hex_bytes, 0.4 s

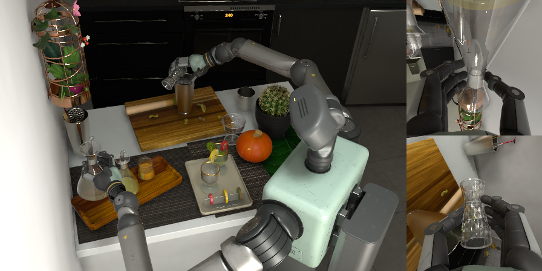R -97 1150 1673, -86 51 1, -51 -86 6, 32, tips 0 -25 145, 23 21 146, 0 25 147, -23 21 146. L -352 1163 1177, -57 4 82, -82 -5 -57, 29, tips 0 27 145, 23 -25 146, 0 -20 146, -23 -21 146. Base. Camera 1403, 1 66 75, 100 -2 0

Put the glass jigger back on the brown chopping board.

7B98127BD6279AAA9BDCF800800800800800800800800800800800800A2F8188037F1817773E448007F37F0800800800800800800800800800800800800
